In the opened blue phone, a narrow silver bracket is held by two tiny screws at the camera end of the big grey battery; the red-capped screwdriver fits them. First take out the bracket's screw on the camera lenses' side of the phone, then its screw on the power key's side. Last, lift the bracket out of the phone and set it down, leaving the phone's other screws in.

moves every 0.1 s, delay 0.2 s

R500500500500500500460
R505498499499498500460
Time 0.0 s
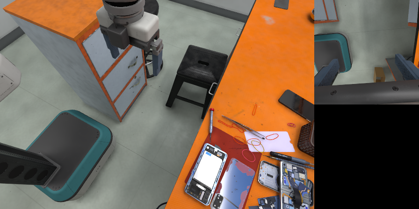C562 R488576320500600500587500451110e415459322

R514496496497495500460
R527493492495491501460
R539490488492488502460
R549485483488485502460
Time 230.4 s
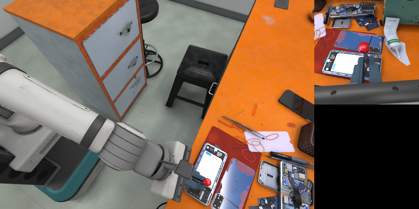C562 R529610252574564477469500405008e405541302

R500503500500488501500
R500503500500486501500
R501503500500485501500
R501503499500483501500
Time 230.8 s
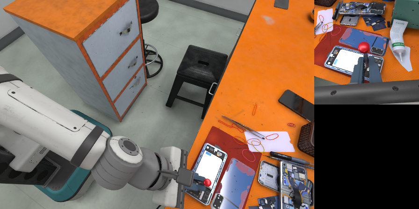C562 R529610252576564488485500401008e405542299

R501503499500481500500
R501503499500480500500
R501503500500480501500
R501503500500480501500
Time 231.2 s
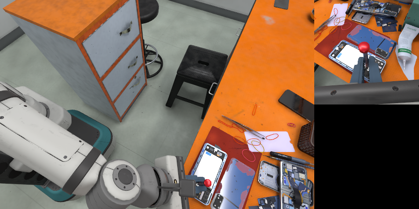C562 R529609252577564507509500400008e407545294

R501503500500481500500
R501503500500482500500
R501503500499483500500
R501503500499484501500
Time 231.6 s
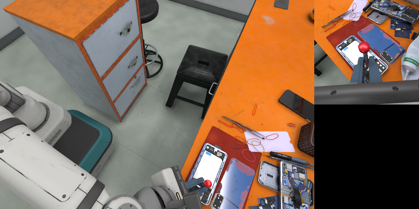C562 R529609252572563528536501407008e411551287

R501503500500485501500
R500503500500485500500
R500503501500486500500
R501503501499486500500
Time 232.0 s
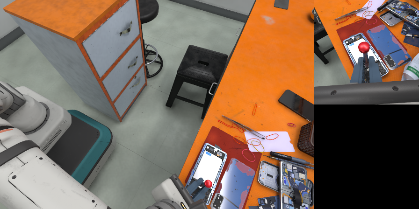C562 R529609252562564545558501419008e418561279

R501503501499487501500
R501503501500492500500
hold
hold
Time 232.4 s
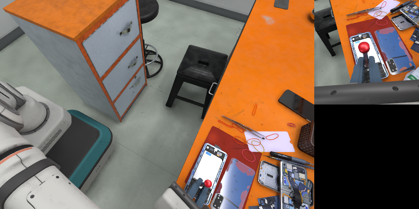C562 R529609253553564556573500431008e423569275

hold
hold
hold
hold
hold
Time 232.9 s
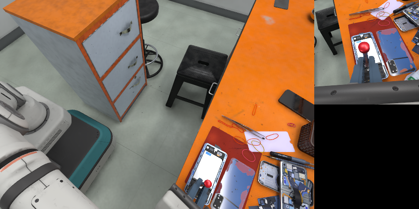C562 R529609253553563556573500432008e423569275

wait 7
R501502500
R501501500
R501499500
R501498501
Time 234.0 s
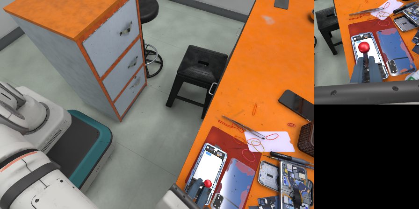C562 R529609253553563557573500432008e423569275

R500496501
R500496500
R500497500
hold
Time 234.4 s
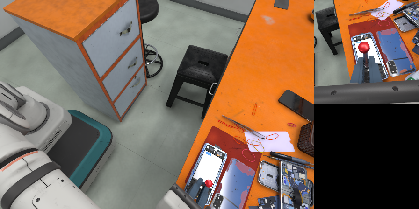C562 R529609253553564556573500432008e423569275

hold
hold
hold
hold
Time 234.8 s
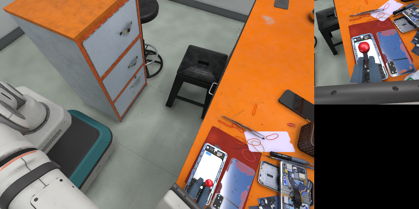C562 R529608253553564556573500432008e423569275

hold
hold
hold
hold
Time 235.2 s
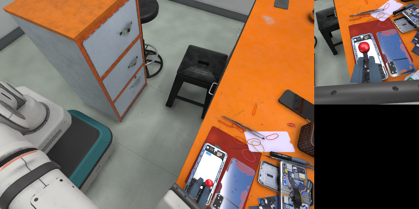C562 R529608253553564556573500432008e423569275

hold
hold
hold
hold
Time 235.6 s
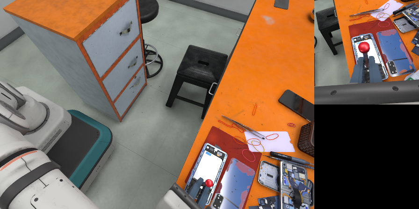C562 R529608253553564556573500432008e423569275

hold
hold
R501494502500502500500
R504490505500504500500
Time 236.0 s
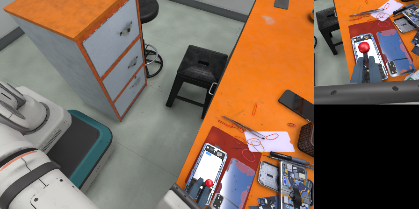C562 R529608253553564556573500432008e423569275

R508490511500510500500
R513494516500515500500
R514496520500518500500
R515499521500519500500
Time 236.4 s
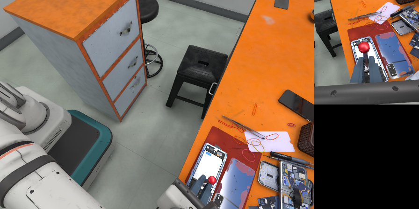C562 R531605256558563551566501425008e420562280

R514500520500519500500
R514500520499519500500
R514500520499519500500
R514500521499520500500
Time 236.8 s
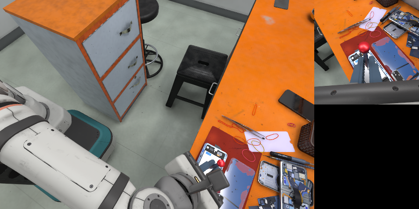C562 R537605263568563537547501412008e417554288

R513499520500520500500
R513500520500519500500
R513500519500519500500
R513500520500519500500
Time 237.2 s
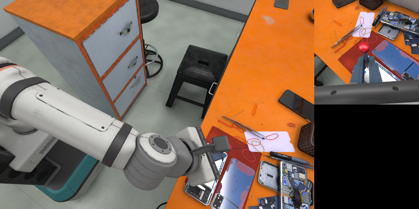C562 R543605273576564513517500401008e414547301

R513499520500519499500
R512498519500518499500
R512499519500518500500
R512500519500518500500
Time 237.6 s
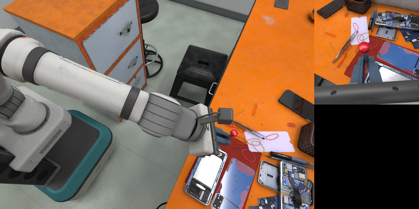C562 R548605280577564495493500400008e415546307

R512500520500519500500
R512499519500519500500
R511500517500518499500
R510502515500517499500
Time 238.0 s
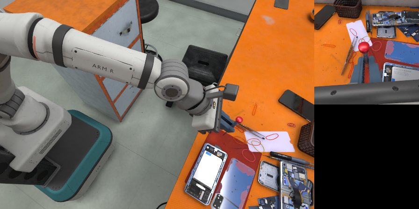C562 R554605289572564473464500407008e421550317

R507506512500513499500
R504511508500508500500
R501512503
R501510501
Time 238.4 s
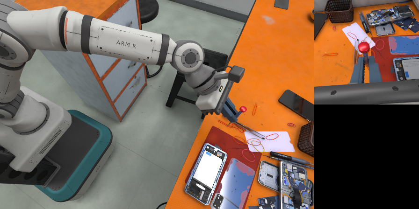C562 R557607295565564458446500416008e427555322

R500505500
R500502500
hold
hold
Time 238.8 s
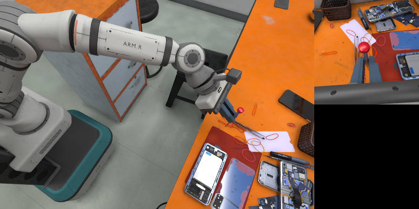C562 R558610296564564457444500417008e428556322

hold
hold
hold
hold
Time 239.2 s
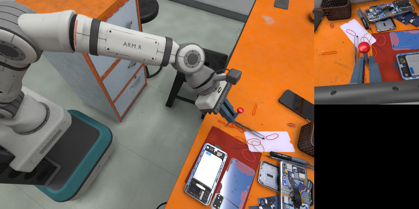C562 R558610296564564457444500417008e428555322

hold
hold
hold
hold
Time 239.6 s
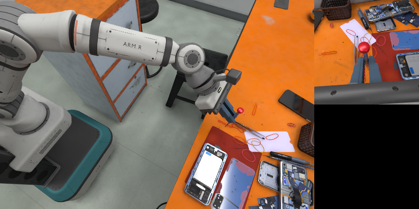C562 R558610296564564457445500417008e428555322

hold
hold
hold
hold
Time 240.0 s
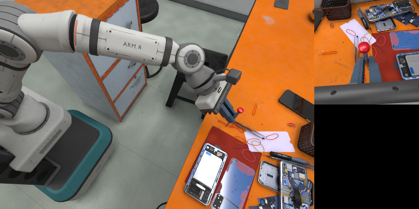C562 R558610296564564457445500417008e428555322

hold
R499502499
R499505499
R499505498
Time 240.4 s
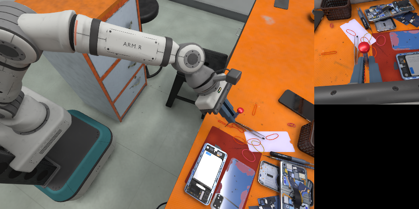C562 R558610296564564457445500417008e428555322

R498504498
R498503497
R498504497
hold
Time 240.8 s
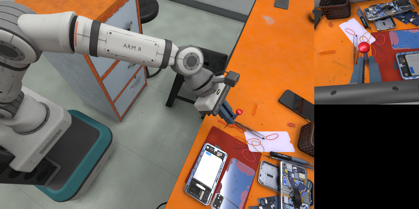C562 R557612295564563457445500417008e428555322

hold
hold
R500500499
R499498498
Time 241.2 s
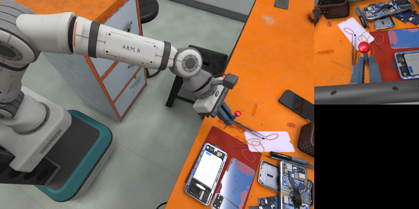C562 R557612294564564457445500417008e428555322

R499498497
R498498497
R497499496
R496498495
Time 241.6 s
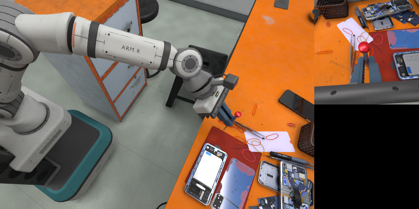C562 R556612293564564457445500417008e427555321

R496499493
R495500493
R495498493
R496495495
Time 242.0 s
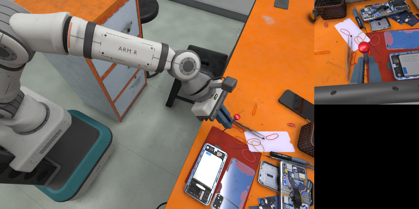C562 R555612291564564457445500417008e426554321

R498495497
hold
hold
hold
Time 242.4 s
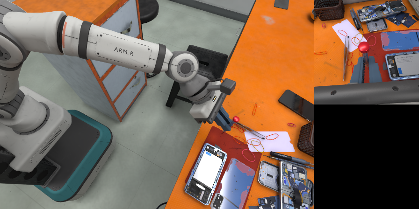C562 R553610289564564457445500417008e425552320

R500498500
R500491500e500492500
R500482500e500483500
R500475500e500477500
R500473500e500477500
R500475500e500478500
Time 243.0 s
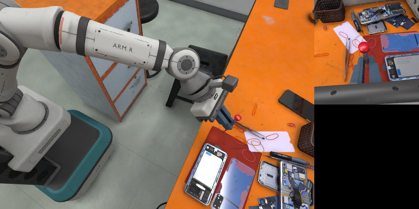C562 R553607289564564457445500417008e424549320

R500478500e500479500
R500481500e501479500
R500485500e501479500
R500492500e501486500
